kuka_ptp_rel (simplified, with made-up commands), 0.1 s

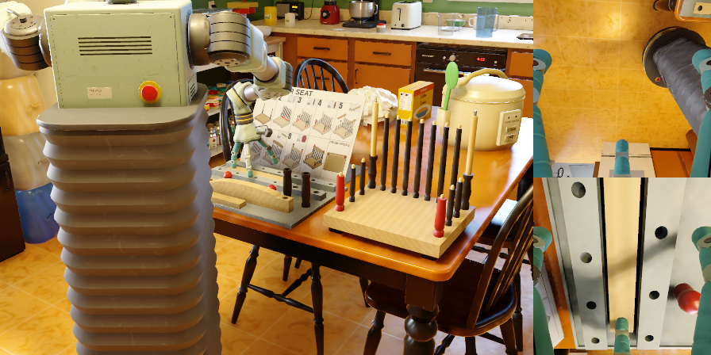R joints 64 21 -88 51 -137 94 70, 573 -237 45, -10 -14 -99, -44 89 -9, 142, tips 0 -82 147, 71 41 147, -71 41 146. L joints 114 43 -97 92 -114 122 -83, 511 255 464, 0 0 -100, 0 -100 0, 142, tips 0 82 147, 71 -41 147, -71 -41 147. Torso joints 471. Base. Camera -1241 -329 712, 93 2 -36, 2 -100 -2

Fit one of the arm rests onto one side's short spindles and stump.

R: PTP_REL {A1 -0.10, A2 -0.19, A3 0.01, A4 -0.30, A5 0.01, A6 -0.15, A7 -0.01}
